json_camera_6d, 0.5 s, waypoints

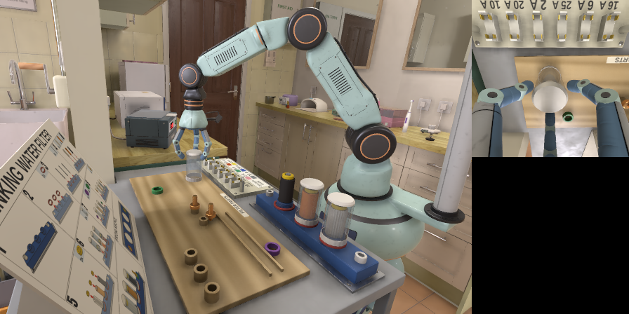R -142 -12 896, -5 95 31, -2 30 -95, 61, tips 0 -38 147, 33 19 147, -34 19 147. Base. Camera 382, 6 -95 -31
{"arm": {"position": [-0.142, -0.012, 0.896], "rotation": [0.999, 0.054, -0.006, -0.022, 0.304, -0.952], "gripper": 0.061, "thumb": [0.000, -0.038, 0.147], "index": [0.033, 0.019, 0.147], "middle": [-0.034, 0.019, 0.147]}, "base": [0.000, 0.000, 0.000]}

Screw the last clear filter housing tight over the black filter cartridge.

{"arm": {"position": [-0.142, -0.011, 0.896], "rotation": [0.998, 0.055, -0.006, -0.023, 0.304, -0.952], "gripper": 0.038, "thumb": [0.000, -0.035, 0.147], "index": [0.030, 0.017, 0.147], "middle": [-0.025, 0.014, 0.147]}, "base": [0.000, 0.000, 0.000]}
